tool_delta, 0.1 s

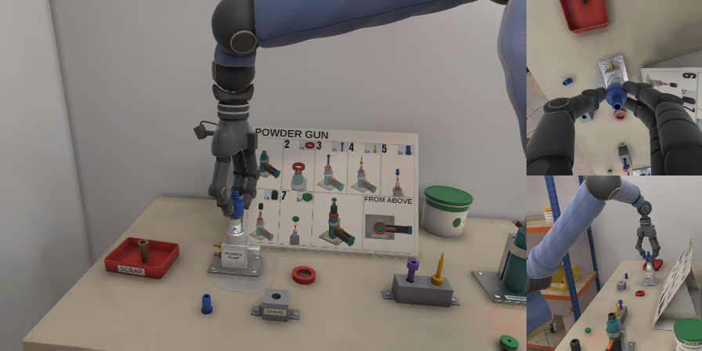R -53 313 685, 0 100 1, 44 0 90, 24, tips 0 -23 176, 15 23 178, -15 25 178. Base. Camera 468, 1 35 94, 100 -3 0

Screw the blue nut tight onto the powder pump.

R500500509500500500485t500528487i500479492m500475491 B500500500
